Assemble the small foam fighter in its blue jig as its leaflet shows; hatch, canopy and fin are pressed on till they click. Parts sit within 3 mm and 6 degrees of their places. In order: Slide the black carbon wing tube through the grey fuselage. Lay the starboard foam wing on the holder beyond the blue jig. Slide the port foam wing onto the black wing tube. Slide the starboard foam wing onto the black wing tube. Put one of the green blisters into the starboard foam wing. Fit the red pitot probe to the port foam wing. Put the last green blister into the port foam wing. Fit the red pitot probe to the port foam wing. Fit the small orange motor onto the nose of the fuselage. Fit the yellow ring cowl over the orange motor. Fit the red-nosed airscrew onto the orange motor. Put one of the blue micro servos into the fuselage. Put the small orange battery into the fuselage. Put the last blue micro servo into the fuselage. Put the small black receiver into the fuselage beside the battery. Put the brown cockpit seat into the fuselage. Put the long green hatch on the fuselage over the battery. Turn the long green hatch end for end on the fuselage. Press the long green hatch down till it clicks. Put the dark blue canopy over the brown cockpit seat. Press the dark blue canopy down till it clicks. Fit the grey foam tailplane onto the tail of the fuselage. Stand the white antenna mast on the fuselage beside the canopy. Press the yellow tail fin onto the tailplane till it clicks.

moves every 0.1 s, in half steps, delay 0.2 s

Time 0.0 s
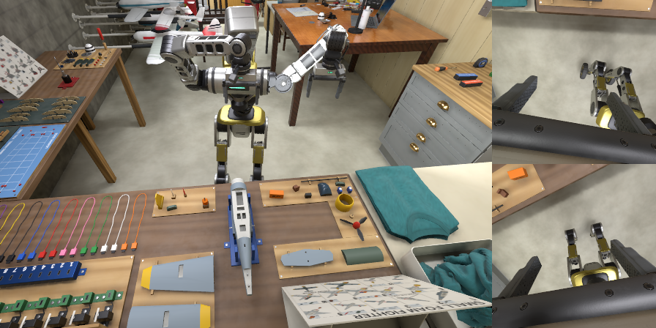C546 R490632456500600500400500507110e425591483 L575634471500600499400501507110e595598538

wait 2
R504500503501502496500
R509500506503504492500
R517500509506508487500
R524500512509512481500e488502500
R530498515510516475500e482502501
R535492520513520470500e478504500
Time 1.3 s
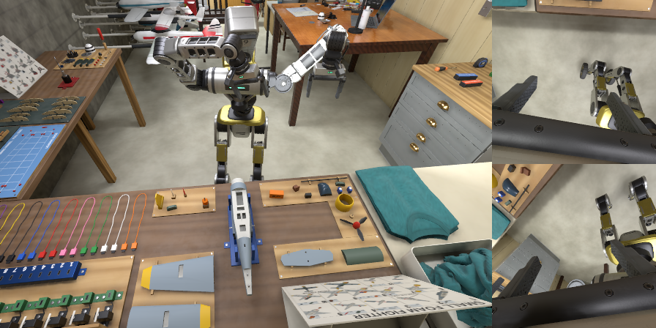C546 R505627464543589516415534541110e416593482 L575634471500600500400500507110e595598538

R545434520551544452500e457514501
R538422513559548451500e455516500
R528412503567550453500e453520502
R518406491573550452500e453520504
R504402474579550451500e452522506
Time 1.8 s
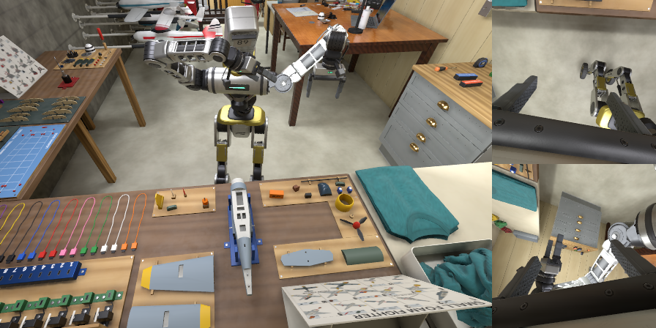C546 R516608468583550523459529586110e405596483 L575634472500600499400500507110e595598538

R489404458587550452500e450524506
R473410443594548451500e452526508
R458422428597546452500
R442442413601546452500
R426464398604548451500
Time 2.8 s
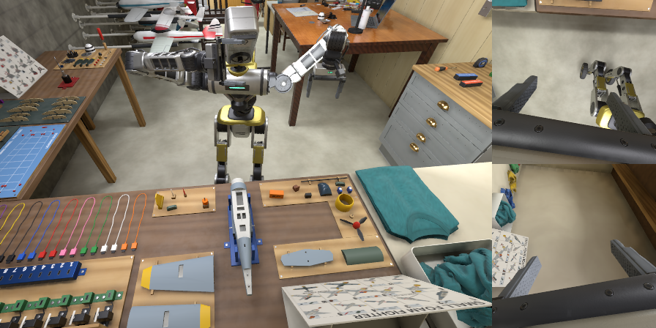C546 R484588423575489435489401504110e381608491 L575634472500600499400500507110e595598538

R360634428598564460500
R359650456595566464500e473510528
R363656485593566469500e479502531
R370654514588566474500e481504529
R381648543585564478500e481508525
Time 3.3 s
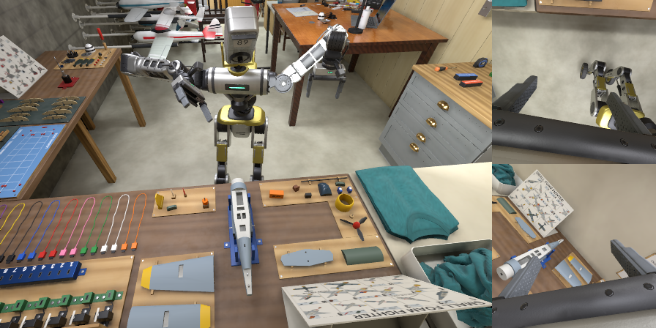C546 R450621410535536414445433450110e372612499 L575634471500600499400500507110e595598538

R396634565580560481500e484508524
R411618580573556486500e486506522
R426600589567550489500e486508520
R440582593562544492500e489506518
R450566593558538496500e489506516
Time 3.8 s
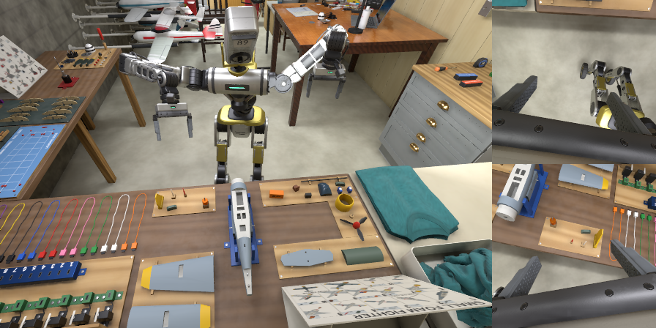C546 R423656428506585448410482460110e367615505 L575634472500600500400500507110e595598538

R461548587551532497500e492506513
R471536576543528497500e494504511
R479526563535522500500e497502508
R485516552528516501500
R489510539522510500500
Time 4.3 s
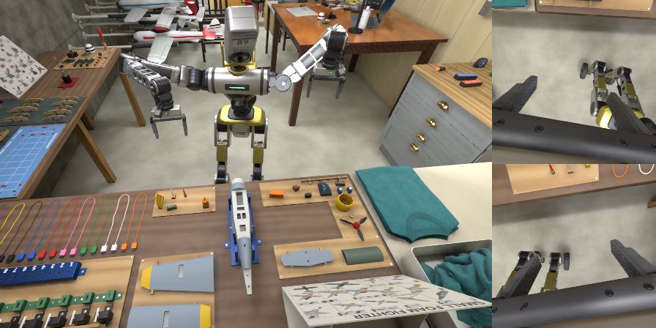C546 R414669450500599489401499484110e365617510 L575634472500600499400500507110e595598538

R494506523514506500500
R496502510506504501500
R500500502
R500500500
hold
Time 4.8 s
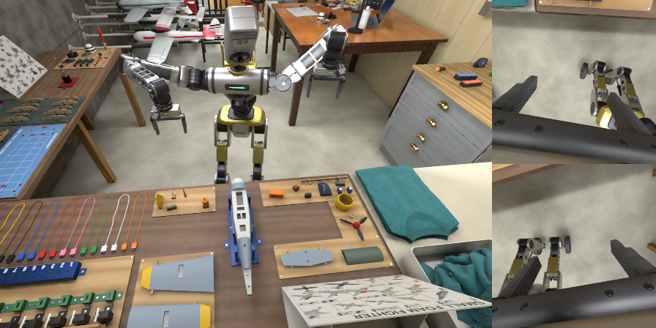C546 R412670456500600500401500490110e364618510 L575634472500600499400500507110e595598538

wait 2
L504500501500500502500
L508502499497502506500
L517502497497502508500e509514508
L523502496496504511500e510516510
L527504496493504515500e516524513
L531510495491506517500e520532514
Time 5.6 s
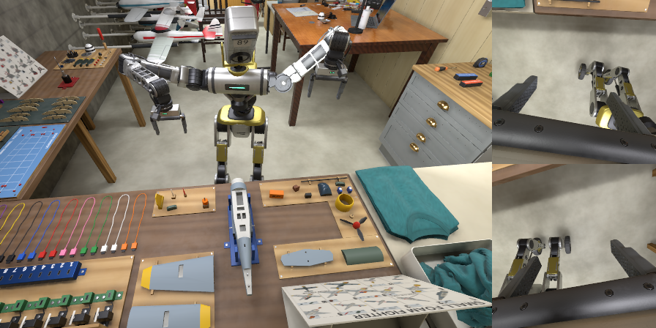C546 R412670456500600500401500490110e364618510 L577634471496600498400496508110e597601540

L538514494491508519500e522538512
L542518493490510521500e525542510
L544524491488510524500e527548509
L544530489486512524500e527554507
L543536485484516524500e526556502
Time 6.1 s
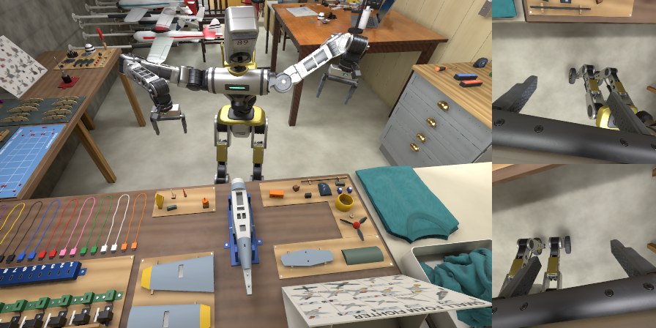C546 R412670456500600500401500490110e364618510 L587638470477597490404479516110e604611543

L542542481484518524500e528560493
L539550476484520524500e527564486
L531556471482522523500e524562480
L524560468480524521500e520560475
L519562463481526519500e518558467
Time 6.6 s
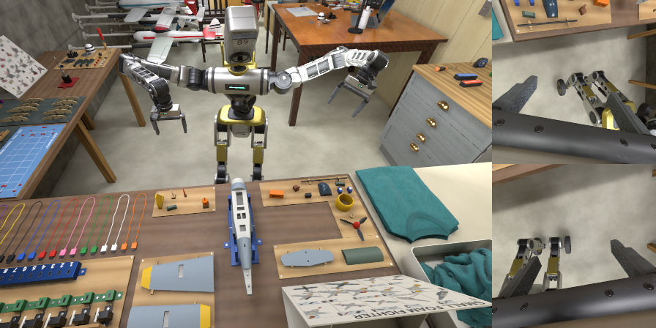C546 R412670456500600500401500490110e364618510 L598649465453586482415461536110e611628540

L511564457481526515500e515554458
L502564454480528511500e512548453
L496560451480530509500e509540449
L492556450481530505500e507532444
L488552449479530503500e503522444
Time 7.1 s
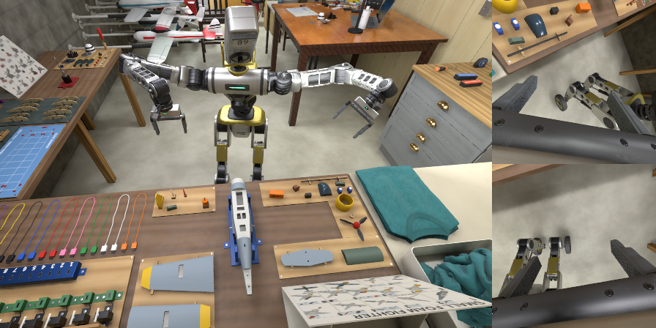C546 R412670456500600500401500490110e364618510 L601668452434573482437459566110e615642529

L488546451480530499500e499516445
L488538451481530495500e495510444
L490532454483528493500e493504446
Re502496500 L491526458483528491500e492494450
L496520463484526487500e489490456
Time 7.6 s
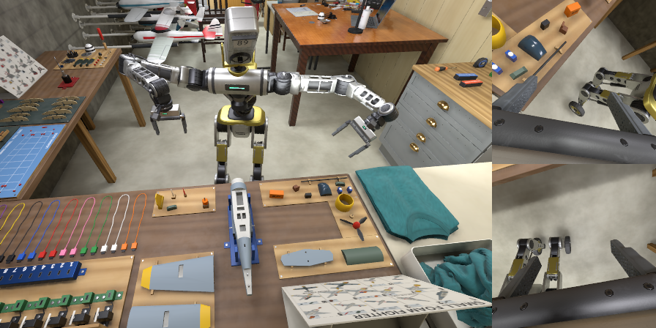C546 R412670456500600500401500490110e364618510 L598678440431571488457472586110e614646513

Re500502500 L500510462480526484500e489482456
L504506466484524485500e488480461
L507504473488520486500e487478467
L508502477490516486500e490482474
L509496481490514488500e491480480
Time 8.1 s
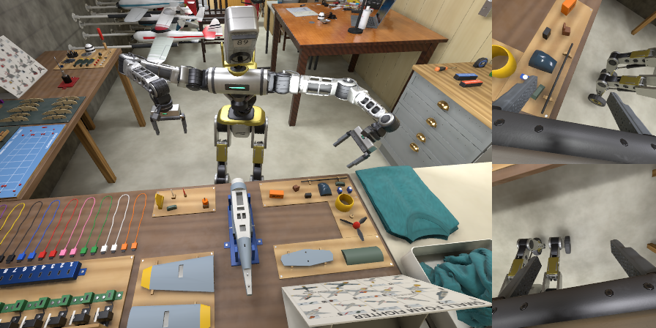C546 R412670456500600500401500490110e364618510 L598682430437577493476489596110e611641502

L511496486492512488500
L510494488491510490500
L508496491495508493500
L505496495497504495500
L503498496498502498500
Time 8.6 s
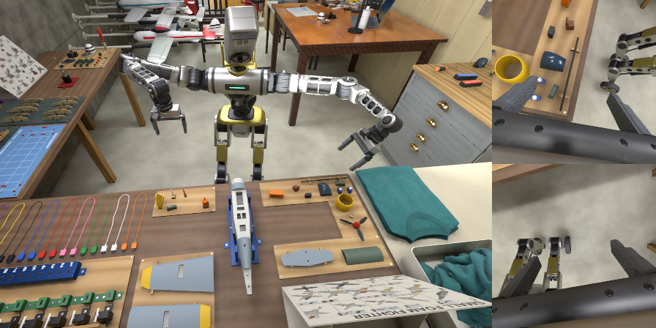C546 R412670456500600500401500490110e364618510 L601681426445583494488499599110e609638498

hold
hold
hold
L500522502500500500460
L500548502500500500460e502504502
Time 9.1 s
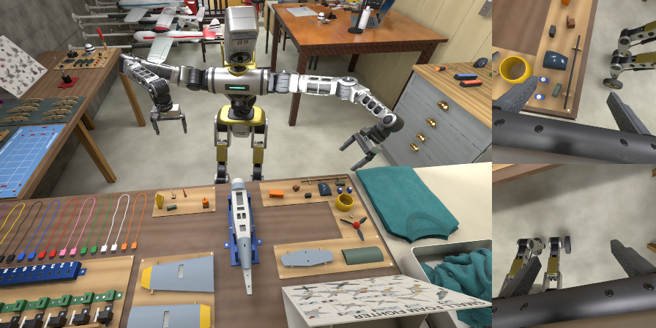C546 R412670456500600500401500490110e364618510 L601681425446584494489500599110e609638497

L500566500500500500460e500508500
L500570498500500500460e500522498
L500566500500500500460e501524496
L502552502500498500477
L500526500
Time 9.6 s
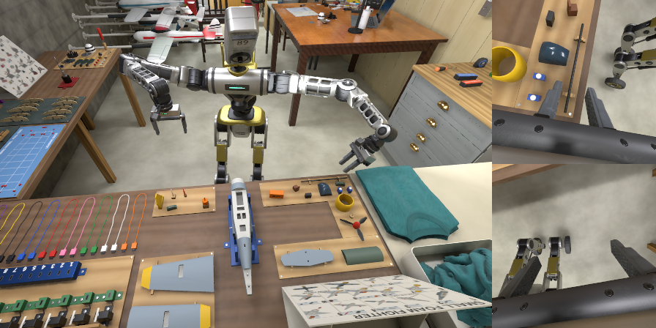C546 R412670456500600500401500490110e364618510 L601697425446584494489500599028e609642497

L500508500
hold
hold
L498516498
L494534497500502498500
L490540496
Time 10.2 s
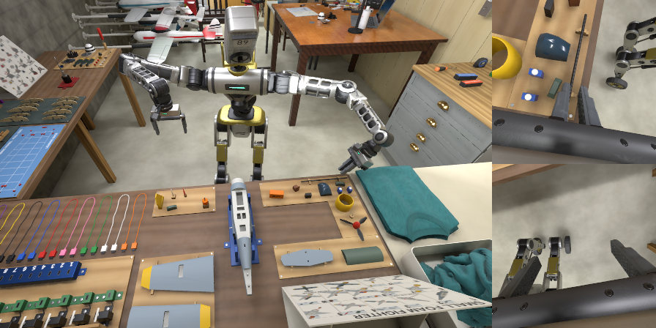C546 R412670456500600500401500490110e364618510 L601701425446584493488500599014e609643497

L486536498
L484532497
L482528497
L488516498
hold
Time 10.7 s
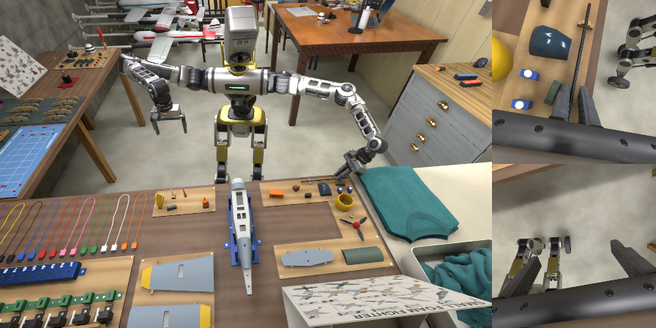C546 R412670456500600500401500490110e364618510 L598711425446584494489500599014e608645495

L500500500
L500500500500500500486
hold
hold
hold
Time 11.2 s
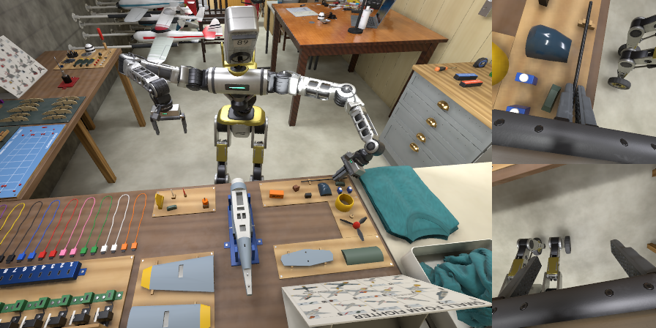C546 R412670456500600500401500490110e364618510 L596712424446584494489500599005e608645495

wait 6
L500470500
L500436500
L500410500
L500398500
L500392500
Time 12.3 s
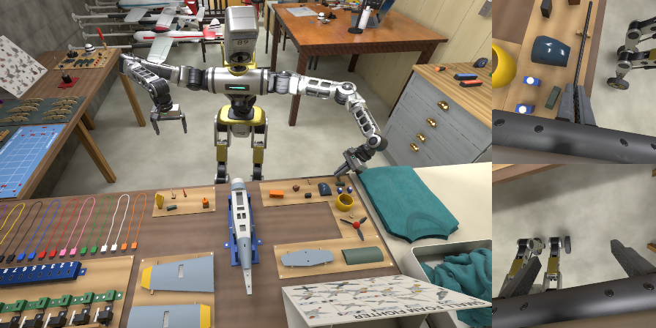C546 R412670456500600500401500490110e364618510 L597700424447584494489500599005e609643497

L498396500e496470499
L498408500e495472495
L498424500
L502458500
L500486500
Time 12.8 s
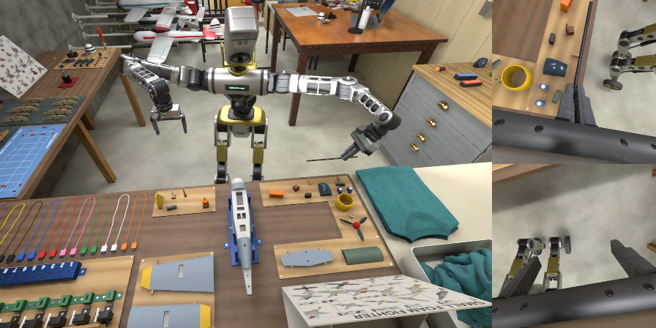C546 R412670456500600500401500490110e364618510 L596674424447584494489500599005e609637497

hold
hold
B500500499
B500500493
B500500481
B500500467
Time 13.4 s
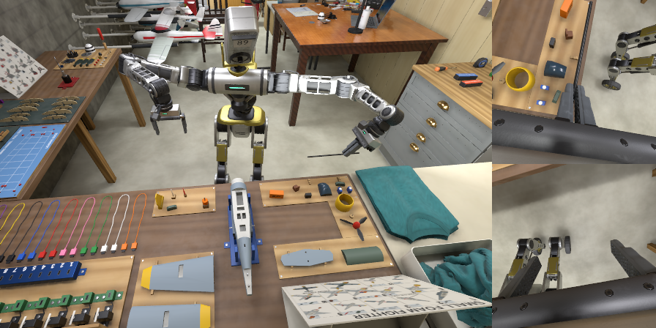C546 R412670456500600500401500490110e364618511 L596672424446584494489500599005e608636496

R498500502 L498500498 B500500455
L498500498 B500500445
B500500436
L498500500 B500500429
B500500425
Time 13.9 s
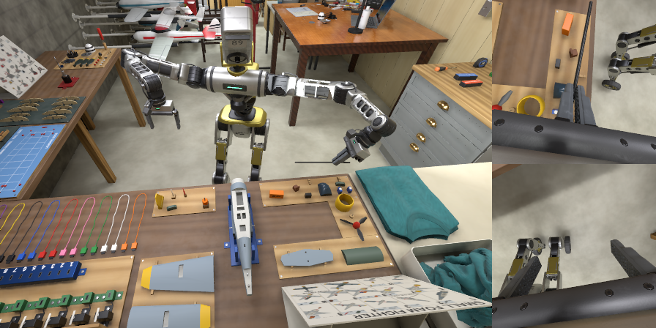C546 R399670469500600500400500505110e360618533 L577672408446584503505500600005e598636475

B500500425
L500500500 B500500427
B500500431
B500500437
B500500446
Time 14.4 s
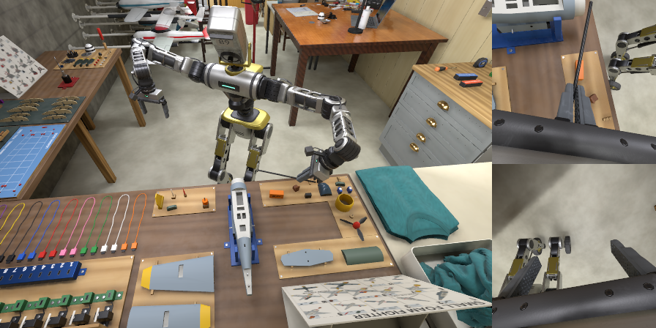C546 R383670495500600500405500533110e363618568 L536672388449584518532500595005e576636447

B500500457
L503500501 B500500469
B500500483
R501500497 L504500500 B502500495
B509500500
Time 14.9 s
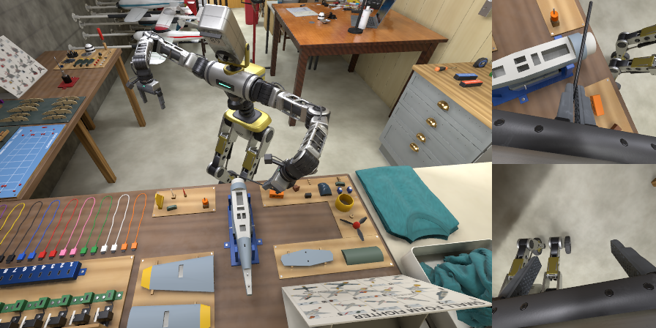C546 R377670514500600500412500548110e368618585 L510672382453584526548500588005e561636435

B519500500
B529500500
B539500500
B548500499
B555500499
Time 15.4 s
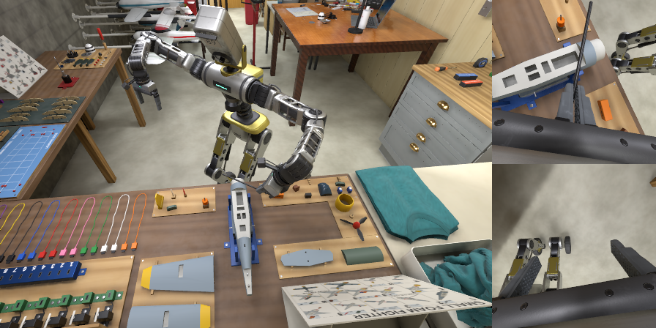C546 R371670506500600500412500548110e361618576 L504672375453584526548500588005e554636426

B561500499
B565500499
B567500499
B568500499
B567500499
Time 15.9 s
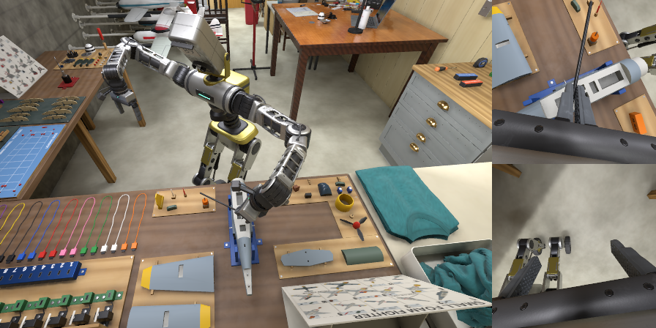C546 R351670482500600500413500549110e340618550 L484672350453584526548500588005e533636399

B564500499
B560500500
B554500500
B547500499
B539500499
